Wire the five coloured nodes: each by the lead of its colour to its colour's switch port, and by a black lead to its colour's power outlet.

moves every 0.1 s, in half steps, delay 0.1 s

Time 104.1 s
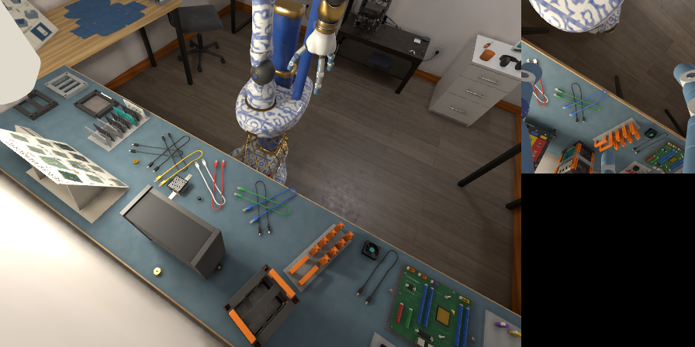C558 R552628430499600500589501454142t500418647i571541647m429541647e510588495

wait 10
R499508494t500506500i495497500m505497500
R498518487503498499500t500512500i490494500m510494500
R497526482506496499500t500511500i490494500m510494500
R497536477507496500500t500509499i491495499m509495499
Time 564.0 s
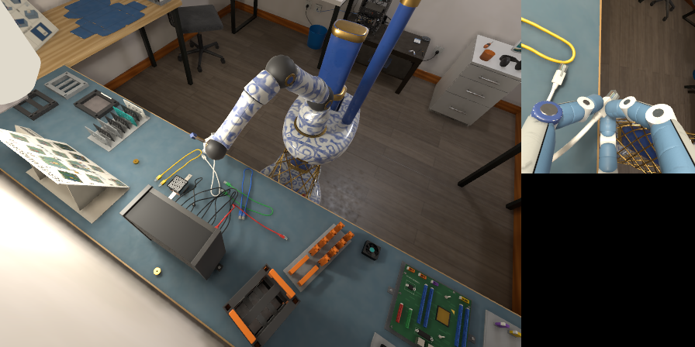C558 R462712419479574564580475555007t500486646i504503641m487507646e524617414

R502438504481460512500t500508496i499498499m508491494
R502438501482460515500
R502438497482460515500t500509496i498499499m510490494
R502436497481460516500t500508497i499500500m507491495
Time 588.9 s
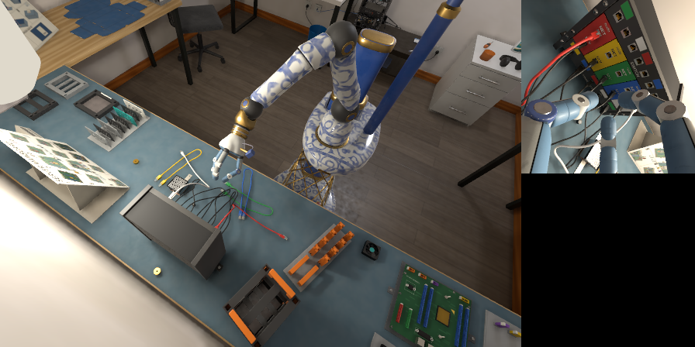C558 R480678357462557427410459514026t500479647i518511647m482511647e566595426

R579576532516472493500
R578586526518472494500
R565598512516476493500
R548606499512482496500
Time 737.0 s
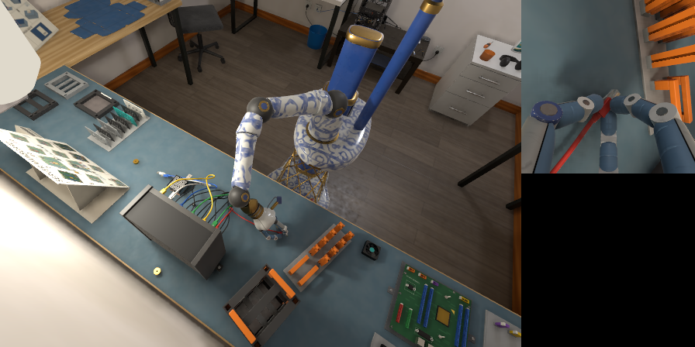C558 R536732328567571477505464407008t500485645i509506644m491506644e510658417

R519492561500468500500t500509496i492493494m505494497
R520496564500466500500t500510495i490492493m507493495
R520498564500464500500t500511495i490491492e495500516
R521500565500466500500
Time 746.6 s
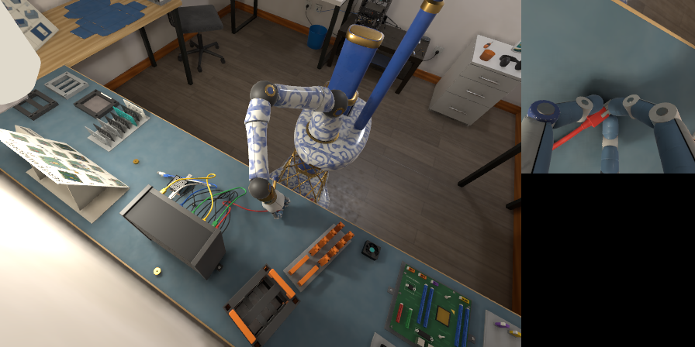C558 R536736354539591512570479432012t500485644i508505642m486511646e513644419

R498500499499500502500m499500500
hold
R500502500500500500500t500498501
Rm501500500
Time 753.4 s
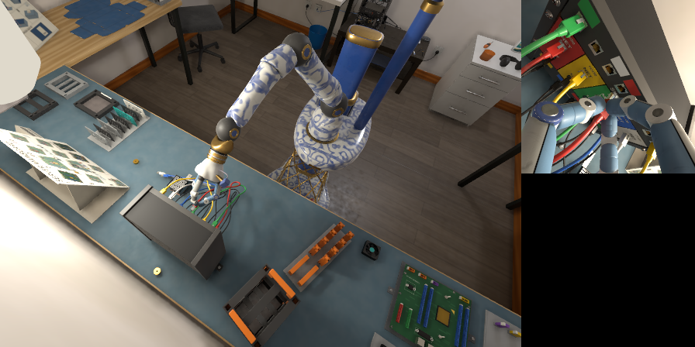C558 R461681333461565435409463518007t500488644i506503643m488509646e535608430

R502500501t499506497
Rt500503498i503502501m504493496
Rt500502499i499500499m505494497
hold
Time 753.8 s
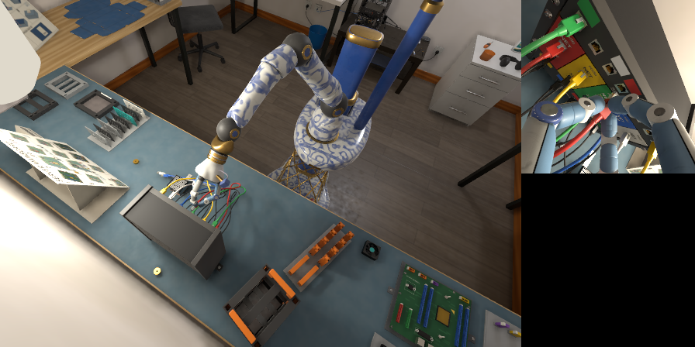C558 R461681334460565435409464519010t500487644i509504644m487508646e535608430

hold
R496498495499498497500
R492498490500498493500
R490500489
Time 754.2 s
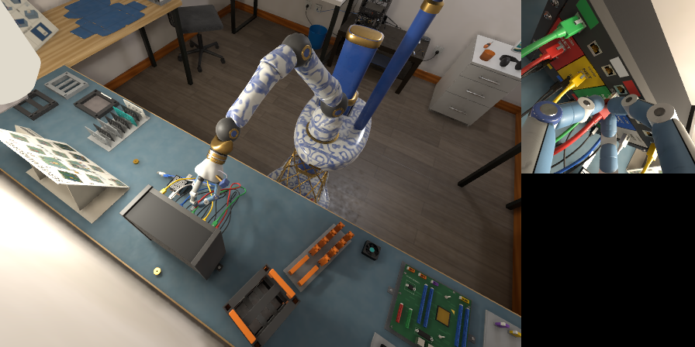C558 R460680333463566435408466518009t500487645i508504644m487508646e534609429

R494500491
R499498494500498500500
hold
hold
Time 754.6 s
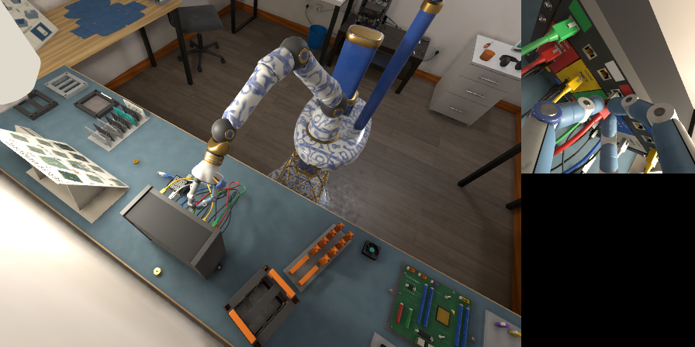C558 R459680331464567435407467517009t500487645i507504644m487508646e533610428

R499498497504498498500
R498498496506496494500
R499500497506496494500
hold
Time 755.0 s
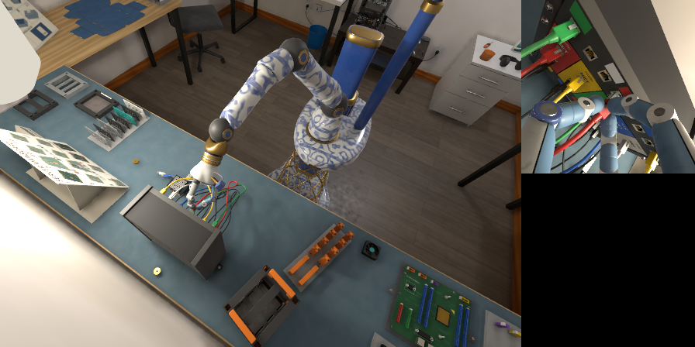C558 R459680331467570436406469514009t500487645i507504644m487508646e533611427

hold
hold
R497500501
hold
hold
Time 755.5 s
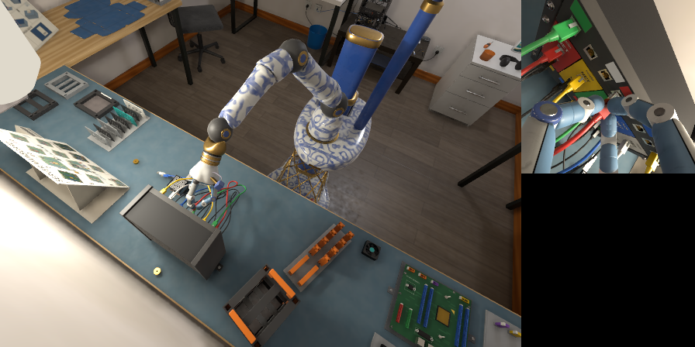C558 R459681331467570436406469514009t500487645i507504644m487508646e532612427

R500498500
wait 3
R499500497
hold
R498500496m505496497
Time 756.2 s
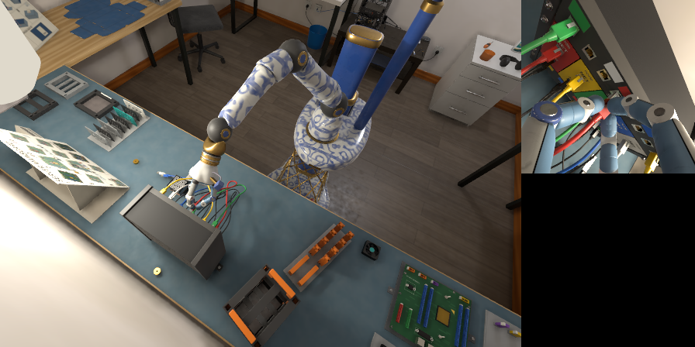C558 R459680331467570436406469514009t500487645i507504643m487508646e532612426

R498500496i501501500
Ri499500500
Ri501501500
hold
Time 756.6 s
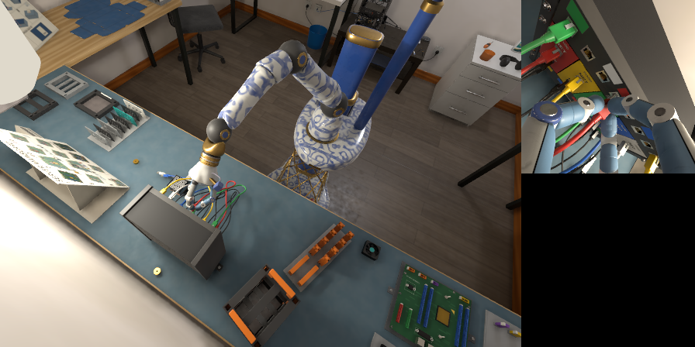C558 R458680330467570436406469514009t500487645i508504643m487508646e532612426

Ri499500499
hold
R499500497499500502500
R498500496496500502500
R498500496496500502500t500504498i499499500m506495497
R496500495496500502500t500506497i498498499m507495496
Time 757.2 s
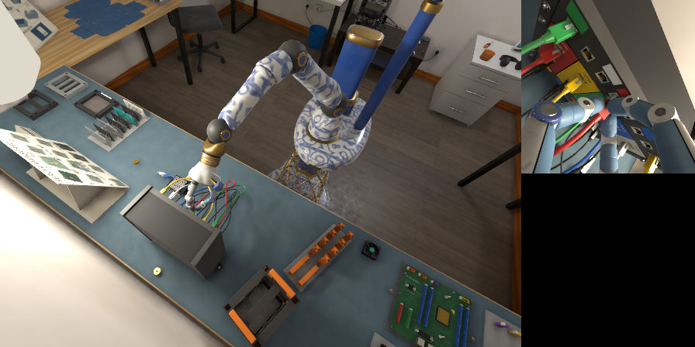C558 R458680330467569435406468515009t500487645i507504643m487508646e532612426

R496500495496500502500t500507497i496498498m509494495
R496500495495500504500t500508496i495497497m511493494
R496500495495500504500t500509495i494496496m512492493
R497502493494500501500t500510495i493496496m514492492
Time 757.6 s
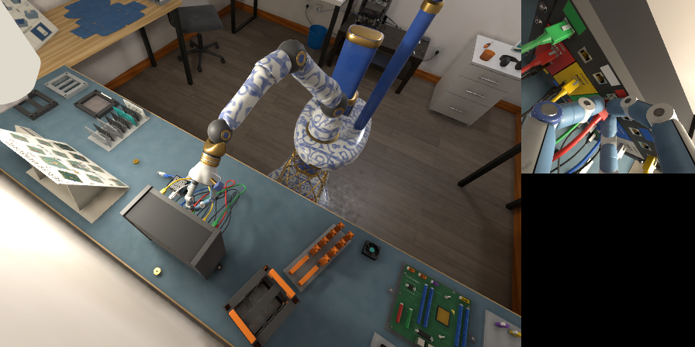C558 R458680329465566434407466515007t500487644i505503642m487508646e531613428

R497502493i494496496
hold
Ri495496497
hold
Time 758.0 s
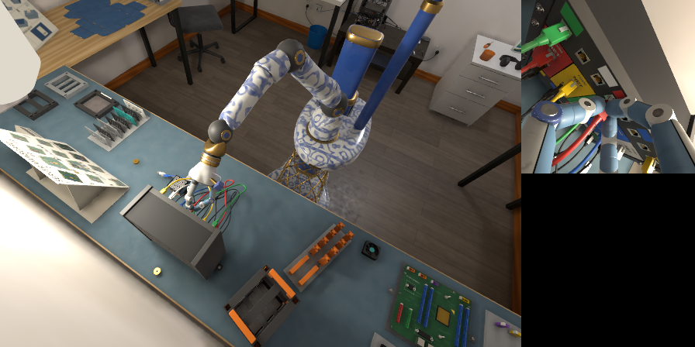C558 R458680329465565432407467516006t500488644i505503642m487508646e531613428

hold
R496502495499500502500
R497502493
hold
R495502492497500501500
hold
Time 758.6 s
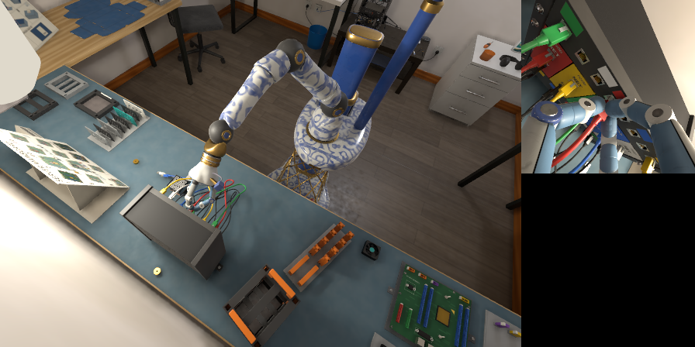C558 R458680329464564432407466516006t500488644i504503642m487508646e530613429

hold
hold
R498502496t499508496i497497498m512493493
R500500500t500503498i499499499m505497497
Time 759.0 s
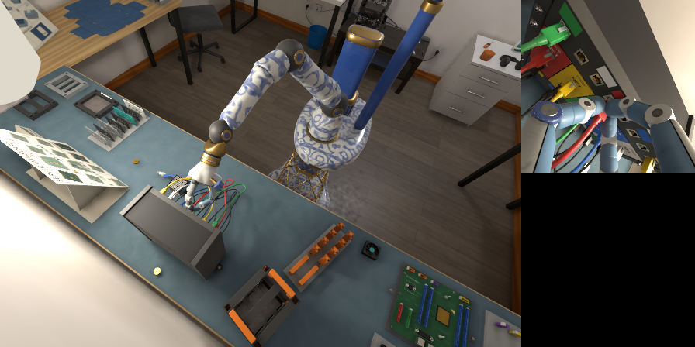C558 R458680329464564431407466516006t500488644i504502642m487508645e530613429

R502500501t500499500i500500499m499500500
R502500504499502502500t500499500i501501500m499500500
R505504510496502507500t500498500i502501500m499500500
R509510515493504512500m499500500
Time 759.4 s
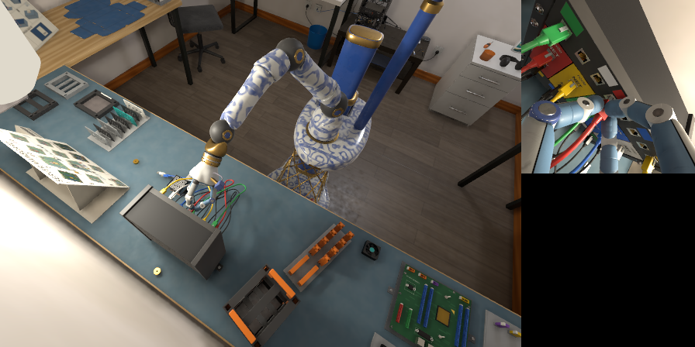C558 R458680329463563431408465517009t500486644i505503641m486510646e531613430

R508512517490504513500
R508512514490504513500
R505508508493502507500t500499501i506503502m499500500
R502504504498500503500i506504502
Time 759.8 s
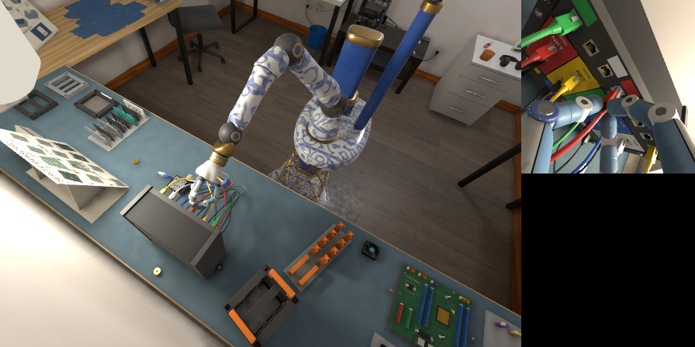C558 R460682333456554428412458522012t500485644i508504642m485509646e530612436

hold
Rt500499502i503503504m501499501
Rt500501502i501501503m503498501
Rt500502501
Rt500505500i497498500m505497500
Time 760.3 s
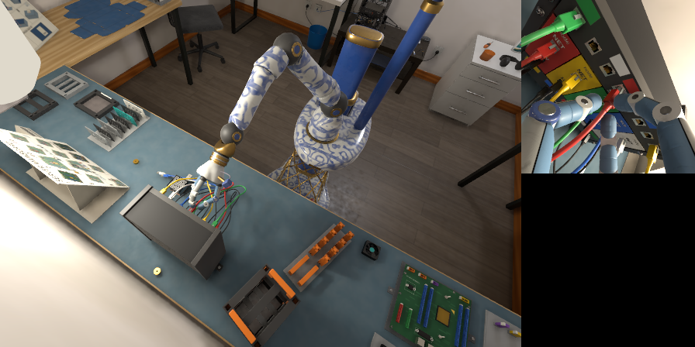C558 R460683333456554428412458522016t500484647i513508646m486508647e529613437

Rt500505500i496498500m505497500
Rt500505500i496498500m505497500
Rt500499500i496497500m505497500
Rt500503498i496497498m505497497
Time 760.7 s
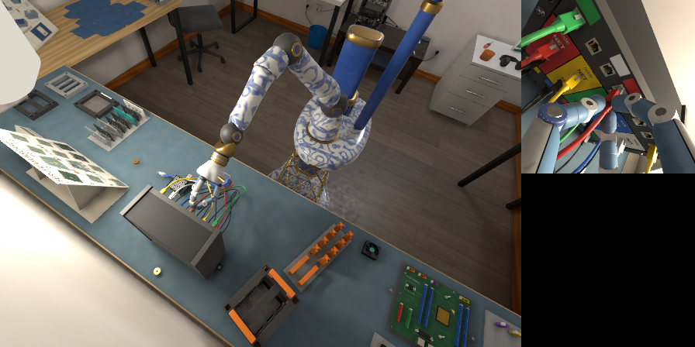C558 R460683333456554428412458522008t500488647i511506647m490506648e529613437

Rt500511495i489493493m512493492
Rt500518491i481489486m520488485
Rt500519490i479488485m522487484
Rt500517490
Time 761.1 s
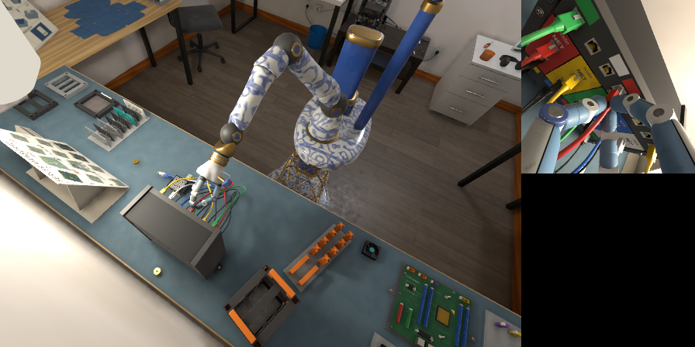C558 R460682333456554428412458522004t500490646i509505646m492506647e529613437

hold
hold
R499498497
R499494497
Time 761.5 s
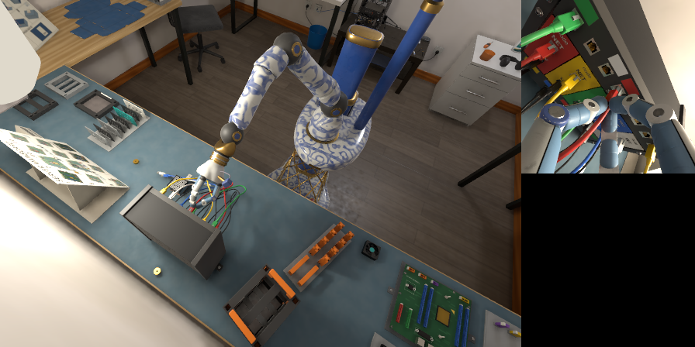C558 R460682333456553428412458522003t500490646i508505645m492506647e529612437

R497496493
R495500490
R494502487
R493504484
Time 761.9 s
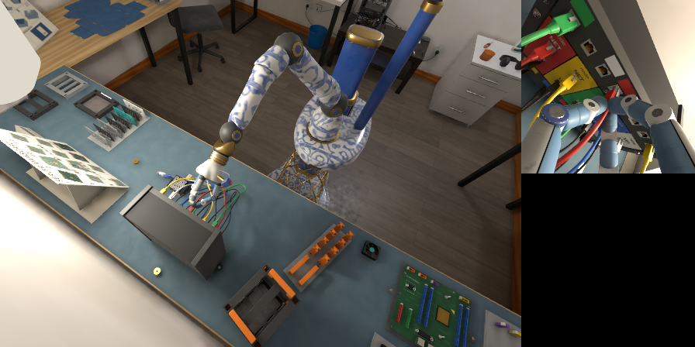C558 R459681332456554428412458522003t500490646i507504645m492505647e530612436

R492504483
R491504480
R489504479
R491504480
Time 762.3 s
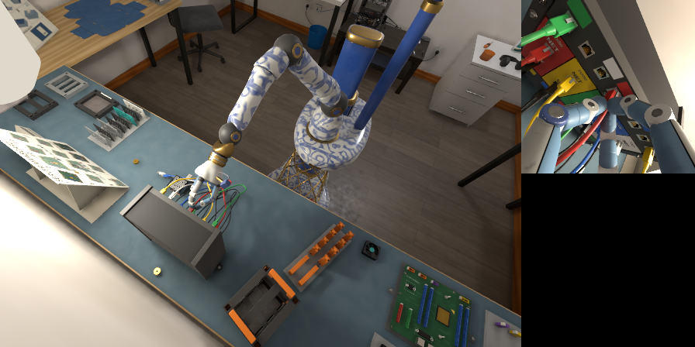C558 R459681331456554428412458522003t500490646i507503644m491504647e529613435

hold
R492504483t500514493i487493492m518491489
Rt500510496i492496496m513494493
Rt500506498i497499499m508497496
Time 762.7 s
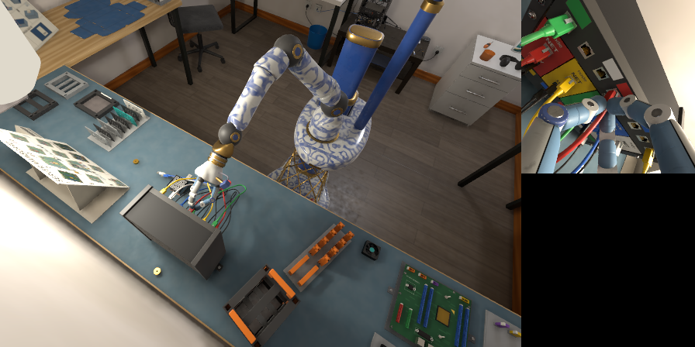C558 R459681331456554428412458522003t500489647i506503644m491504647e529613434

hold
hold
R492504483
R494504487
R499500494
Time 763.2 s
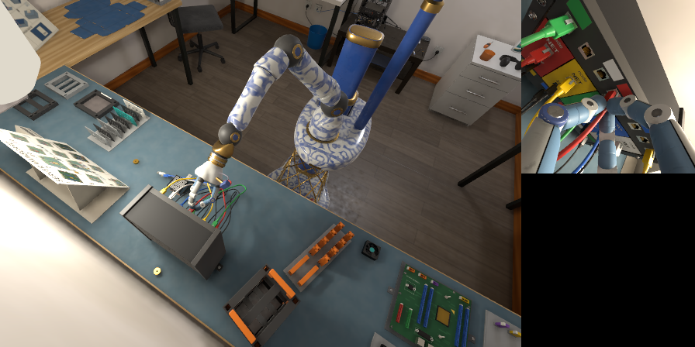C558 R459681331456554428412458522004t500489647i506503644m490504647e529613434

R502500501
R504498505
R505498508t500507496i495497497m510495495
Rt500508496i494496496m511494494
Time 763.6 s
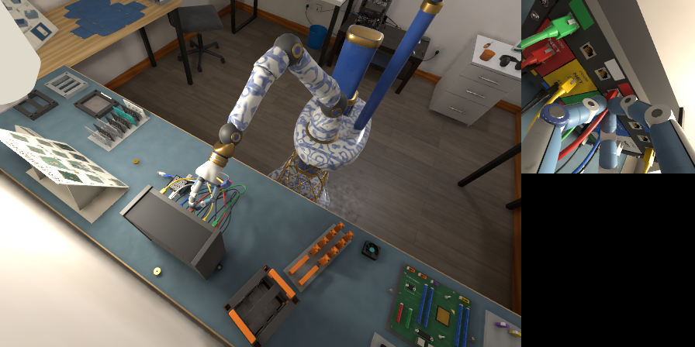C558 R459681331456554428412458522004t500490647i507504645m491506647e530612436

Rt500509496i492495496m512492493
Rt500510495i491495495m513492492
Ri490494494m514491491
Rt500509495i492495495m513492492
R503498507t500502497i499499497m505496495
R506494513t500493499i507504500m495502498
R512486522t500490500i511506502m491504499
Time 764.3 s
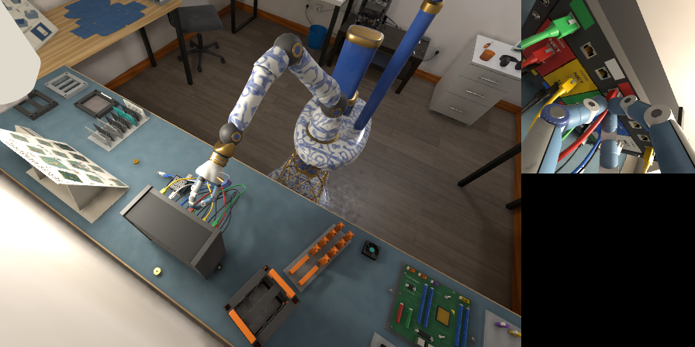C558 R459681332456554428412458522004t500489646i507504644m492506647e530612437

R520470533t500490501i511506503m489505501
R527454544t500495501m493503502
R533434553500500500500m498501500
R535414554i501501500
